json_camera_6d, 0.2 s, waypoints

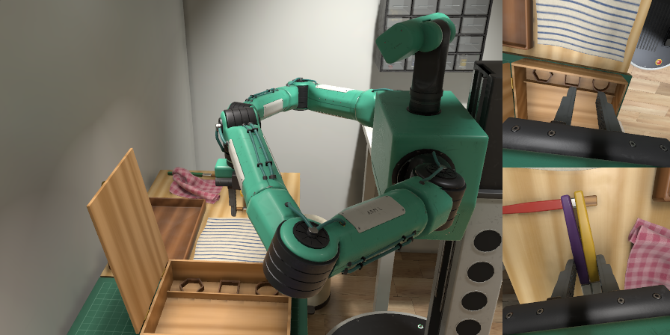R -22 31 1575, 3 90 44, -100 3 -1, 30. L -19 98 1146, 3 90 44, 100 2 -9, 30. Base. Camera 1575, -2 -90 -44
{"right": {"position": [-0.022, 0.031, 1.575], "rotation": [0.027, 0.440, -0.898, -0.999, 0.035, -0.013], "gripper": 0.030}, "left": {"position": [-0.019, 0.098, 1.146], "rotation": [0.091, -0.442, 0.892, 0.996, 0.018, -0.092], "gripper": 0.030}, "base": [0.000, 0.000, 0.000]}

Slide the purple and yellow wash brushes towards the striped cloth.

{"right": {"position": [-0.018, 0.059, 1.515], "rotation": [-0.008, 0.441, -0.898, -1.000, 0.021, 0.019], "gripper": 0.024}, "left": {"position": [-0.019, 0.098, 1.145], "rotation": [0.091, -0.442, 0.892, 0.996, 0.018, -0.092], "gripper": 0.030}, "base": [0.000, 0.000, 0.000]}
